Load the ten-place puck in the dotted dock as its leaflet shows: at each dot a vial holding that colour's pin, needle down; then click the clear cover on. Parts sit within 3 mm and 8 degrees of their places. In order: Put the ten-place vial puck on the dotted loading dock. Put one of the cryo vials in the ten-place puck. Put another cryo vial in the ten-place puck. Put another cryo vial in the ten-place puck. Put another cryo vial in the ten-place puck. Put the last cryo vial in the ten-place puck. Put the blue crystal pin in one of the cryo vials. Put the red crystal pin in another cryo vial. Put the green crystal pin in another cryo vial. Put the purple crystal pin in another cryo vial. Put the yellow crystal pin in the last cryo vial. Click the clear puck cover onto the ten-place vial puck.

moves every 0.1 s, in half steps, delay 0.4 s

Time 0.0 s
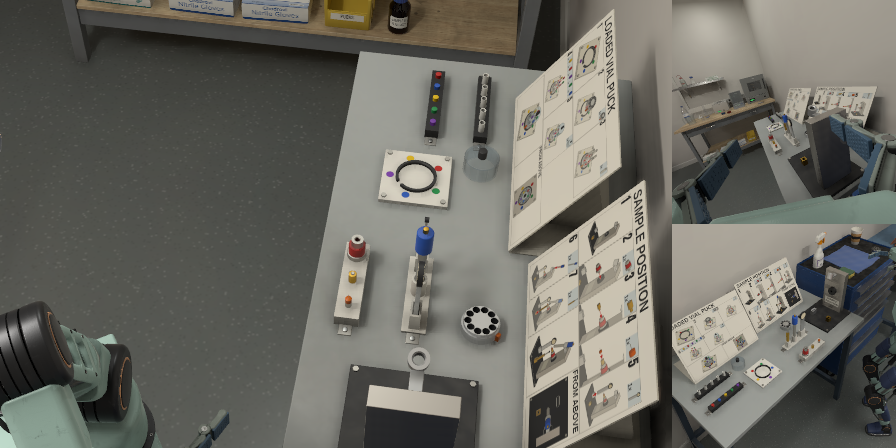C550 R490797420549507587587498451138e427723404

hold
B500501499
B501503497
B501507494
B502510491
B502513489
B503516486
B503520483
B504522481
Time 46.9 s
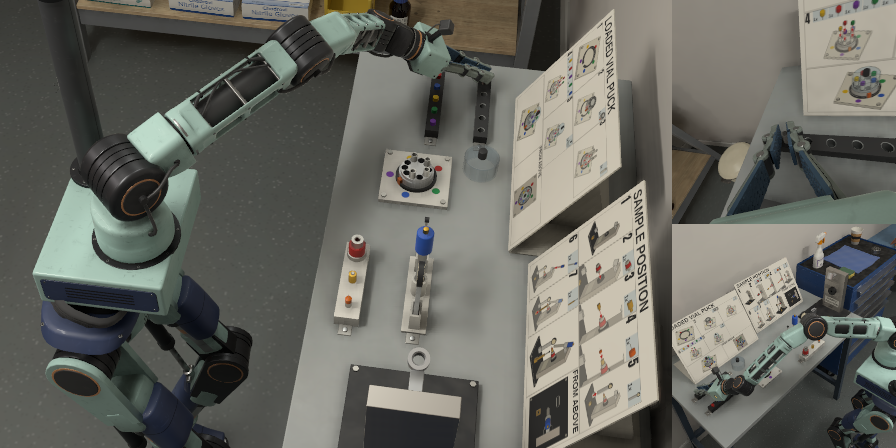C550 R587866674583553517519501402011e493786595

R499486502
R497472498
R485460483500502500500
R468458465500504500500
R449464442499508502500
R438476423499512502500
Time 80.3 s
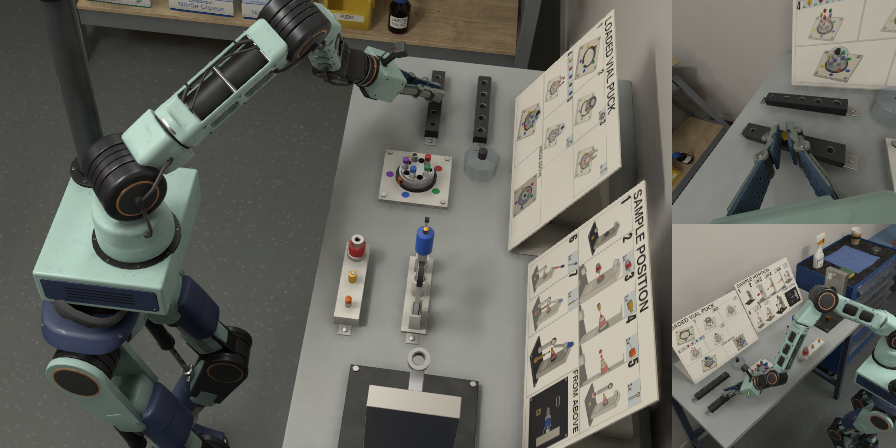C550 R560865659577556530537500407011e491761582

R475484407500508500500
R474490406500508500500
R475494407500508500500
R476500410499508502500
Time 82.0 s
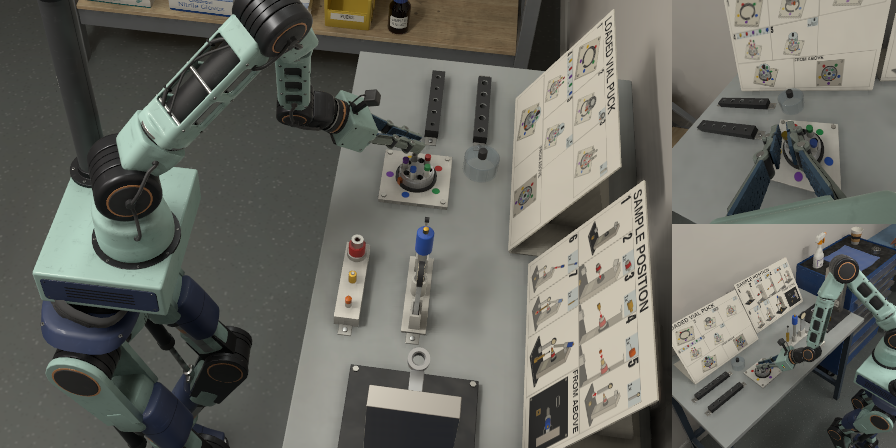C550 R547857613580556521526500403011e485739560

R500512500
R500510500
hold
hold
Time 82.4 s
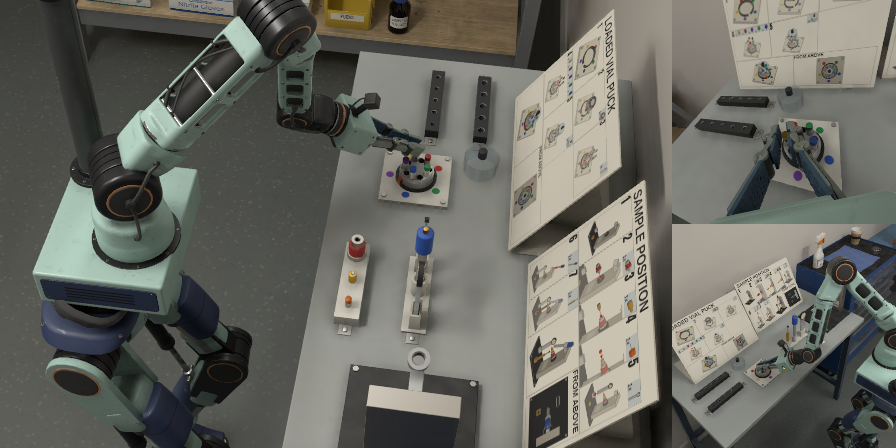C550 R547860613580556521526500403011e487742561

R500502500500500500510
R500502500500500500505
hold
hold
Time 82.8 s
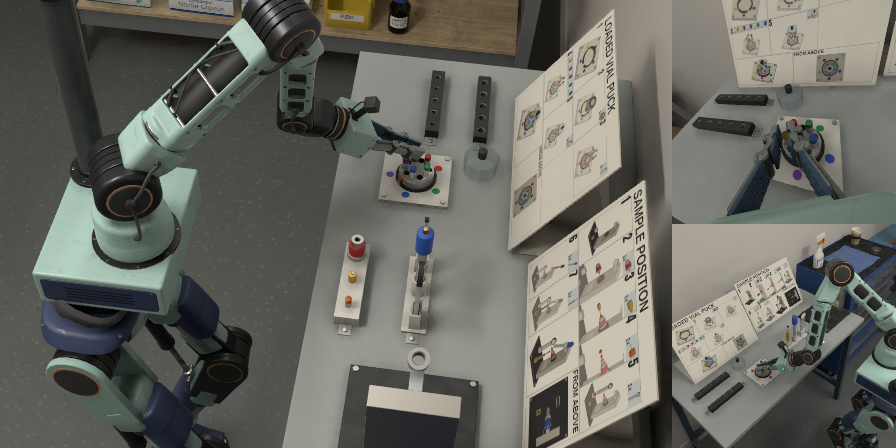C550 R547861613580556521526500403011e488743561

hold
hold
R500488500
R506474499
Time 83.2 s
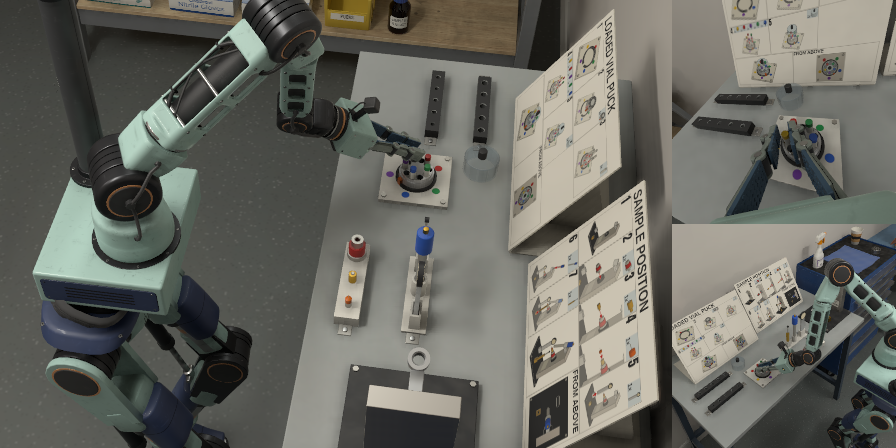C550 R547861613580556521526500403016e488743561

R533468500500502500500
R563470503500504500522
R587480507499506502500
R598490508501506503500
R599500506502506501500
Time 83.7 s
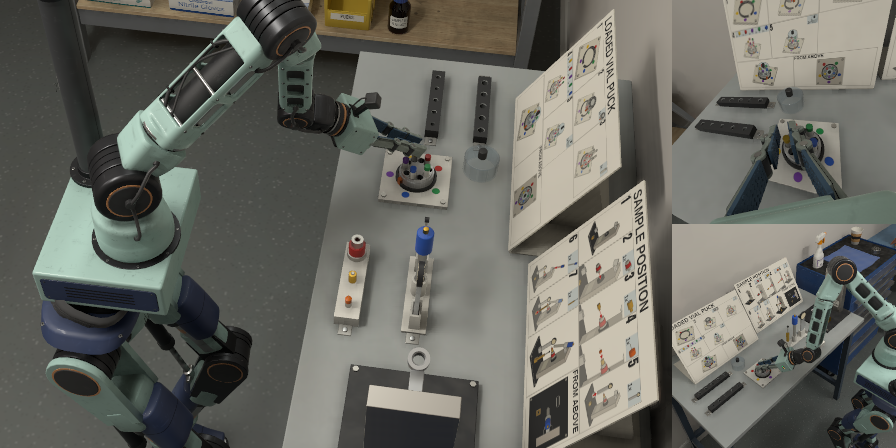C550 R548858613580556521526500403016e486741560

R593506504500506500500
R569514505500504500500
R541518503
R519514501501502498500
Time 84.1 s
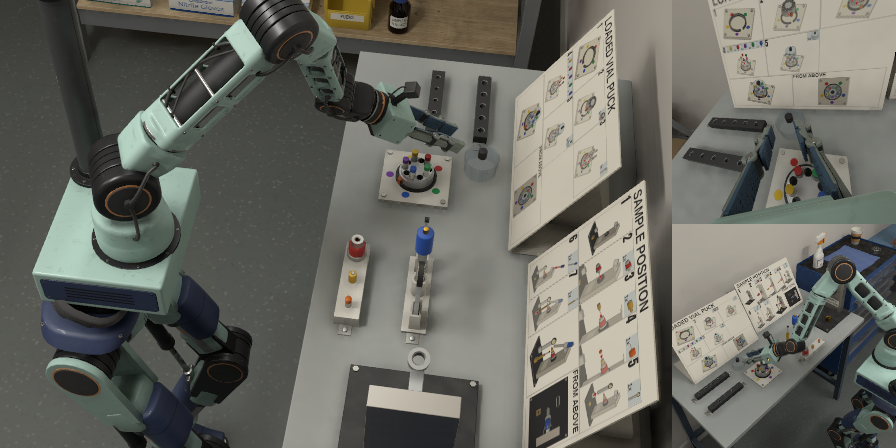C550 R568854614581557518521500402038e487741558

R506508502
R499504502500500500500
hold
hold
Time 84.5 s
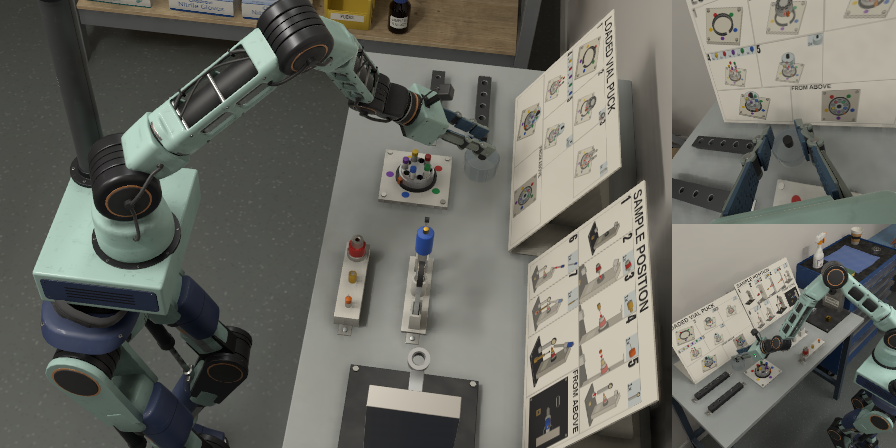C550 R581857615581557515518501402038e493748560

R500510500
R499518502
R499526502
R500528500
R500522500e506514509
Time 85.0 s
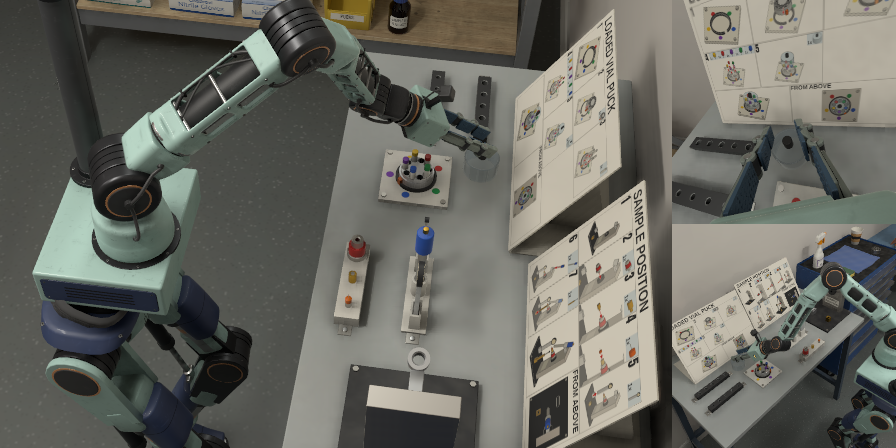C550 R581858615581557515518501402038e494749560

R500510500
hold
hold
R500500500500500500462
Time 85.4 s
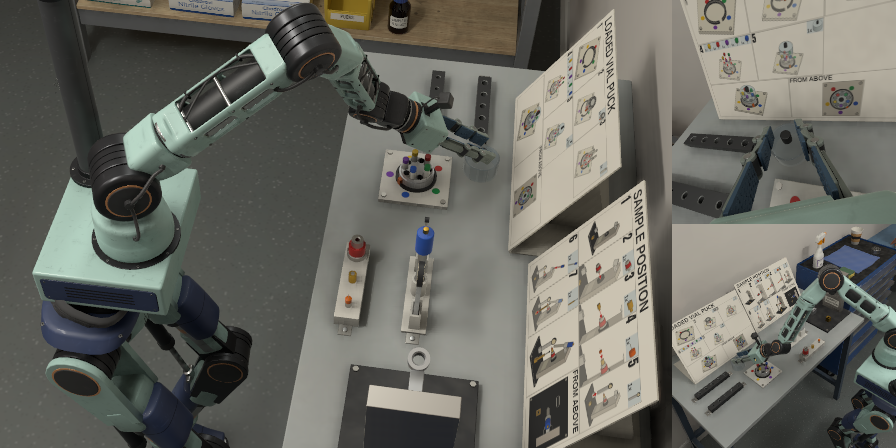C550 R581863615581557515518500402038e496753561

R500500500
hold
hold
hold
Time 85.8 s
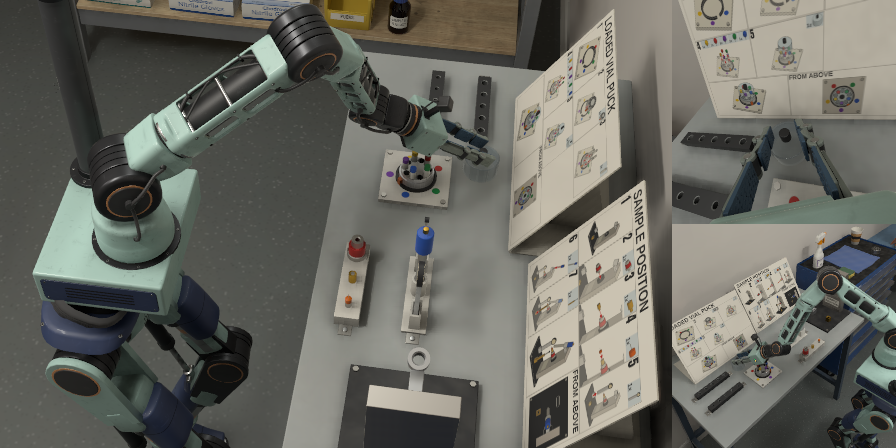C550 R581864615581557515518501402038e496753562

hold
hold
hold
R500486500
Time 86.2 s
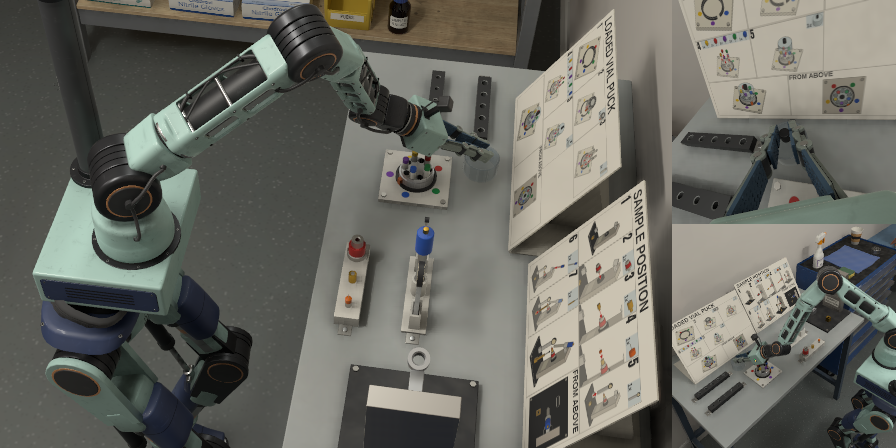C550 R581864615581556515518501402016e496753562

R496468499500496500500
R477444495500486500500
R456430487500478500500
R432436479500470500500
R413452476500466500500
R400468474502464501500
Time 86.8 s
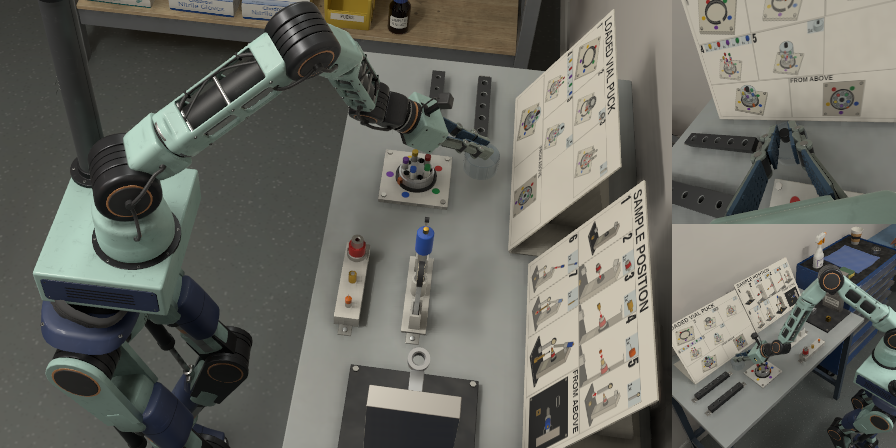C550 R580859615581556517521501402016e493748558

R401482475502466501500
R424498481500476500500
R450510488500484500500
R476514496e510508473
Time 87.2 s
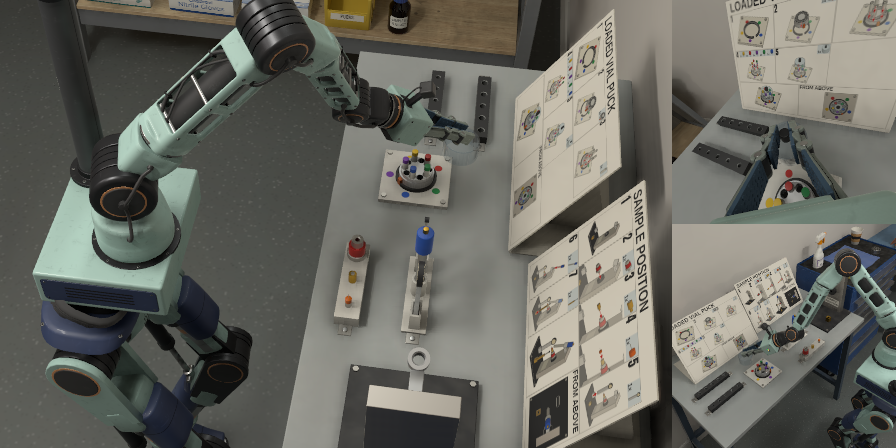C550 R564847610575556535542500409016e482734542

R494512498e515512481
hold
hold
hold
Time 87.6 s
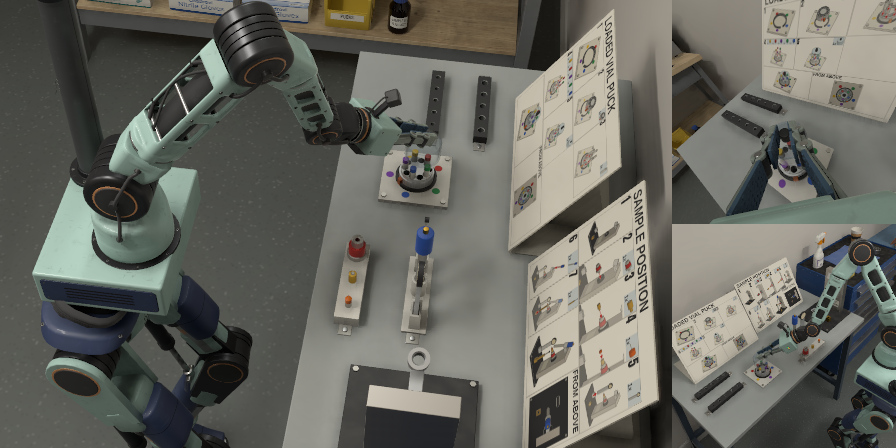C550 R550846607569556546556500417016e480732535

R500508500
R499516502
R499524502
R498530499
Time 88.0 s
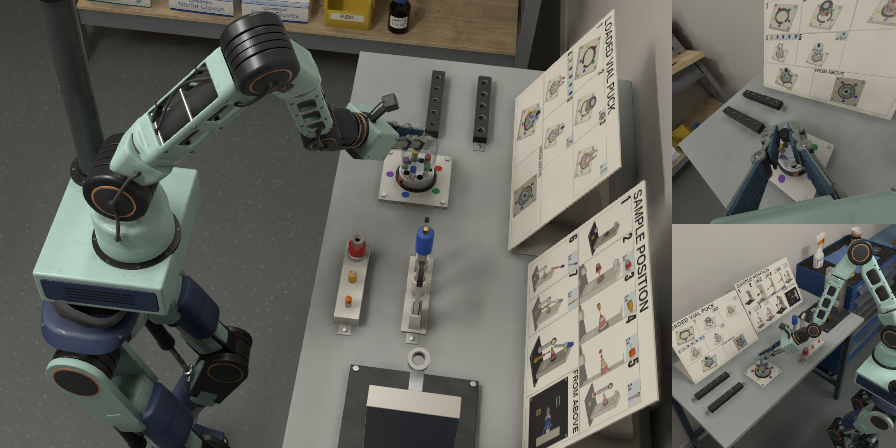C550 R549848606568556547556500417016e481733533

R501526498
R500518500
R500510500
R500510500
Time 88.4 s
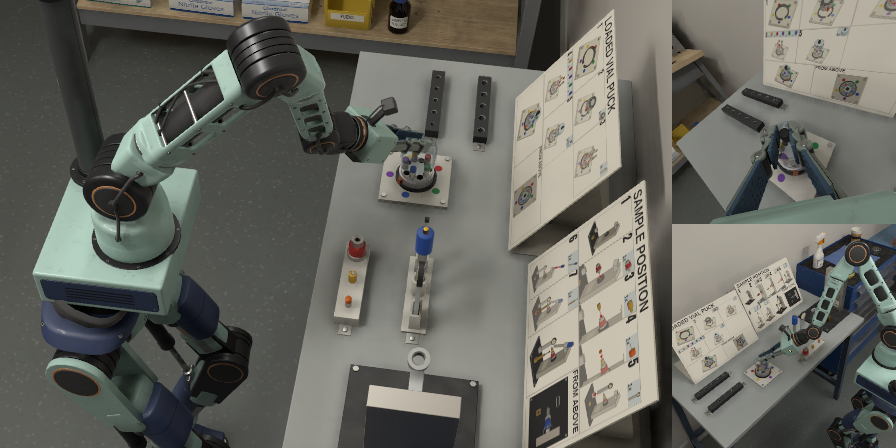C550 R549852607568556547557500417016e486737533

R500514500
R500516500
R498516499
R498520499
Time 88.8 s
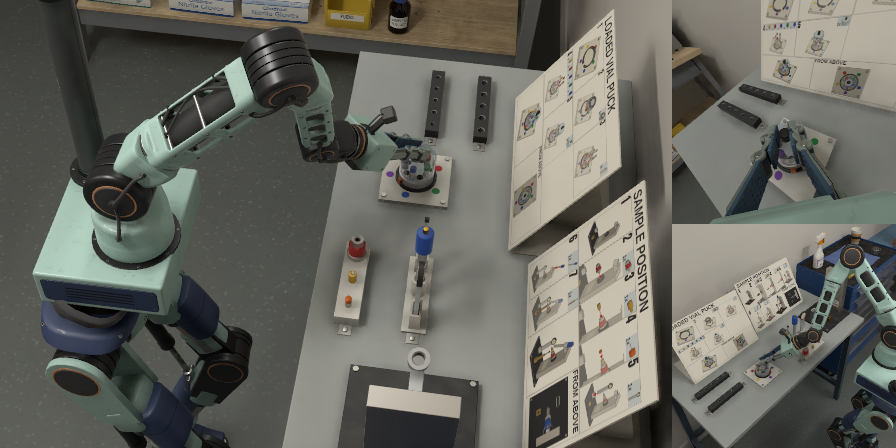C550 R549856606568556547556500417016e489740532

hold
hold
hold
R498506499
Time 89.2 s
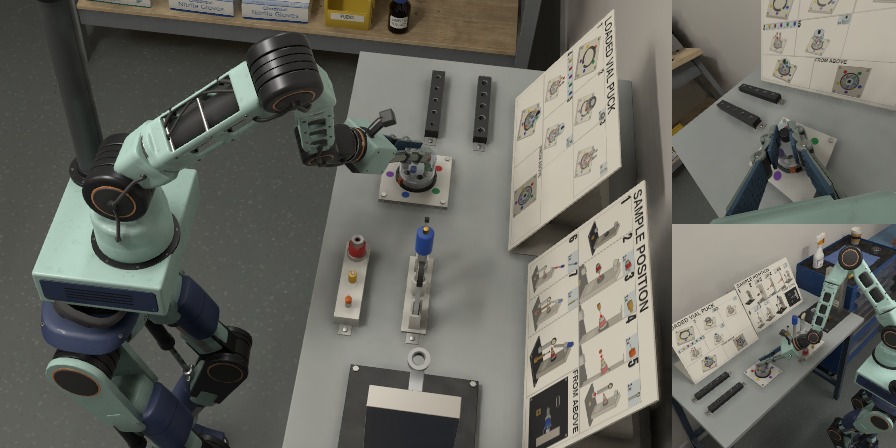C550 R549857607569555547556500417016e491742532

R498498499
R498496499
hold
hold
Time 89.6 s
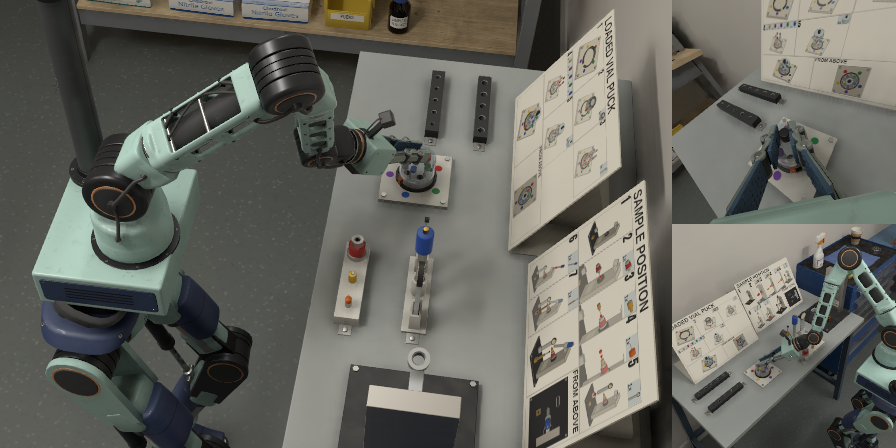C550 R549857607569555547556500417016e491742532

R500496500500500500511
hold
hold
hold
hold
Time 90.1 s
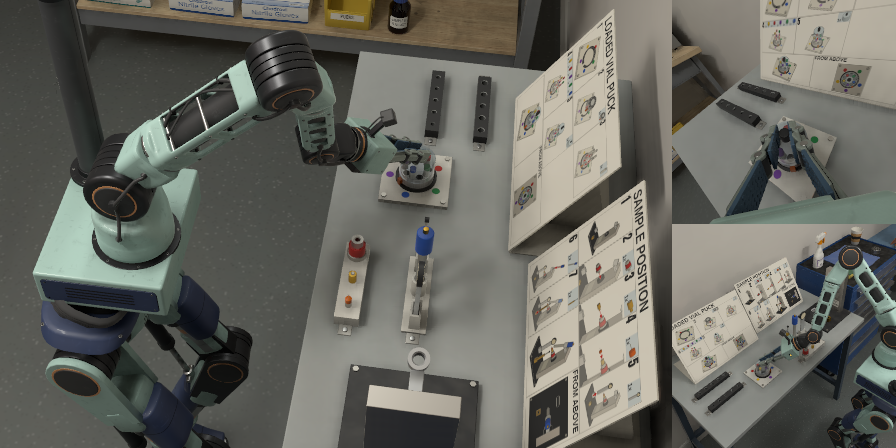C550 R549857606568557547556500417016e490741532

hold
R500488500500500500540
R500470500500500500540
R498444499500500500540
R496424495500500500540
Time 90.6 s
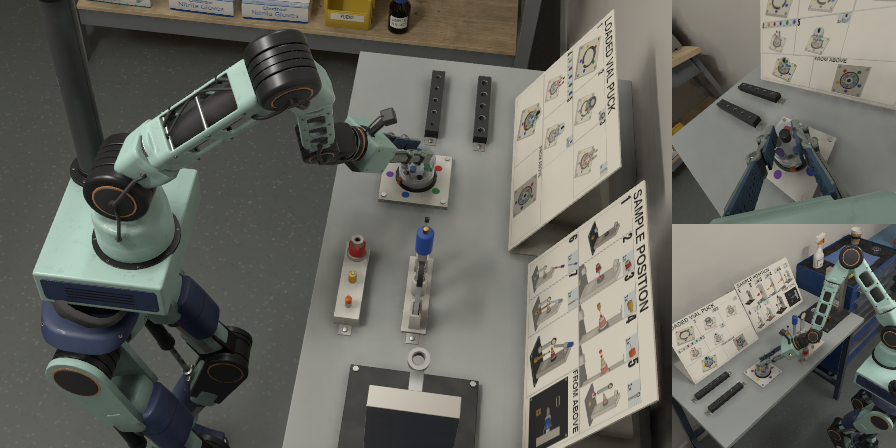C550 R549856606568557547556500417027e489741532

R487414491500500500531
R478414486e403440486
R475434483e421458481
R479460484e448476480
